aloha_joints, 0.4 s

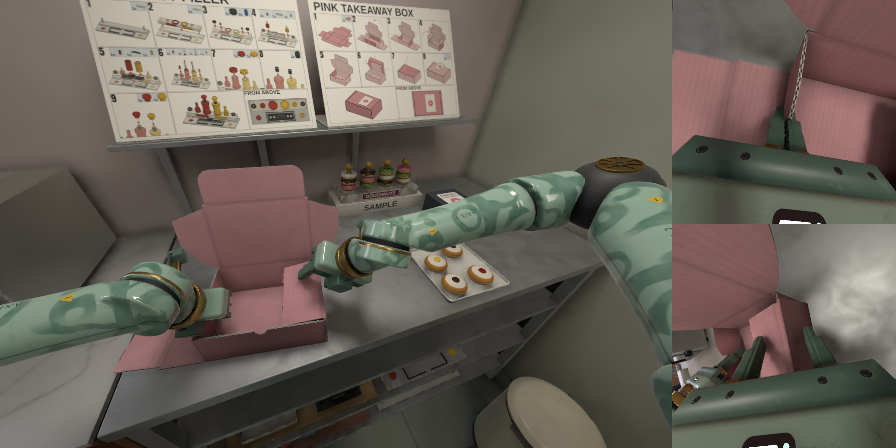R joints 114 45 -111 126 -141 54 -80, 520 -88 71, 50 42 -75, -13 -82 -55, 54. L joints 99 39 -99 118 79 -87 103, 538 125 22, 49 -8 -87, -15 -99 0, 3. Torso joints 231. Base. Head -18 35. Camera 195 -28 442, 78 -25 -57, -31 -95 0
[1.729, 0.682, -1.720, 2.061, 1.376, -1.524, 1.798, 0.03, 1.985, 0.787, -1.938, 2.193, -2.456, 0.947, -1.397, 0.49, 0.231, 0.000, 0.000, 0.000, -0.315, 0.612]

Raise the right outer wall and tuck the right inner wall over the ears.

[1.719, 0.679, -1.722, 2.053, 1.361, -1.515, 1.795, 0.04, 1.993, 0.724, -1.971, 2.180, -2.517, 1.036, -1.386, 0.49, 0.231, 0.000, 0.000, 0.000, -0.315, 0.612]
